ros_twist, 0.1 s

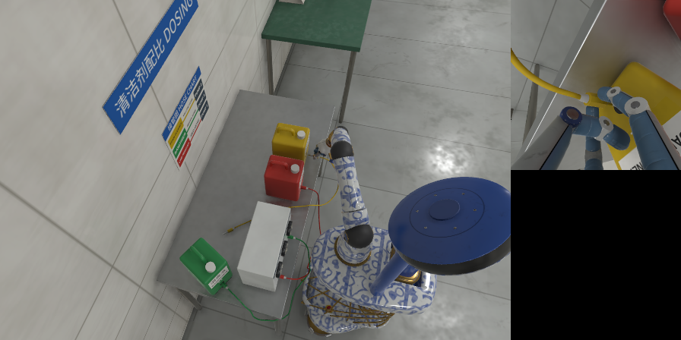R 320 -525 860, 41 2 -91, 91 3 41, 22, tips 0 28 102, 13 4 150, -15 3 150. Base. Camera 198 619 2559, 21 -49 -85, -96 -29 -8

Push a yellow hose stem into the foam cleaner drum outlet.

twist: {linear: {x: 0.012, y: 0.002, z: -0.006}, angular: {x: -0.03, y: -0.09, z: 0.00}}
gripper: {position: 0.007}
thumb: {thumb_x: 0.000, thumb_y: 0.000, thumb_z: 0.000}
index: {index_x: 0.000, index_y: 0.000, index_z: 0.000}
middle: {middle_x: 0.000, middle_y: 0.000, middle_z: 0.000}
cmd_vel: {linear: {x: 0.000, y: 0.000}, angular: {z: 0.00}}
